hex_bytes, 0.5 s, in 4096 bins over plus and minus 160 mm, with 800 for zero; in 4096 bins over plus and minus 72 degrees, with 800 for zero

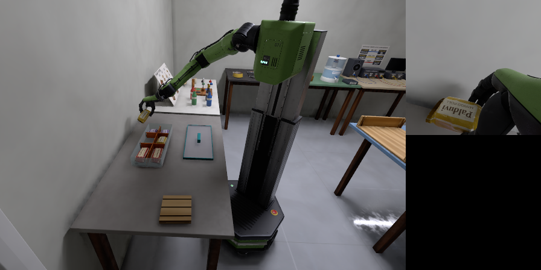R -338 558 1149, -27 96 -4, -92 -25 29, 47, tips 15 15 124, 24 77 125, 7 77 126, -10 43 56. Base. Camera 1433, 2 53 85, 100 -5 0

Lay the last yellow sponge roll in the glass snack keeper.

D944587128A66AA6D0AA0800800800800800800800800800800800800800800800
